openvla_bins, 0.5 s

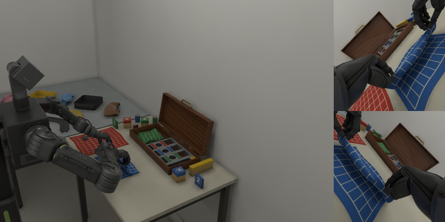R -236 282 1700, 12 82 57, 61 -51 61, 0, tips 13 36 103, 17 48 105, 4 48 105, -11 43 102, -23 45 92. L -351 212 1843, 19 87 46, -95 28 -14, 0, tips 14 -36 102, 18 -48 105, 4 -47 105, -11 -42 103, -23 -44 92. Base. Camera 1048, 2 -91 -42

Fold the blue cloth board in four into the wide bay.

116 149 129 118 121 133 0 128 128 128 128 128 128 128 128 128 128 128 128 128 128 128 116 148 129 125 126 140 0 128 128 128 128 128 128 128 128 128 128 128 128 128 128 128 128 128 128
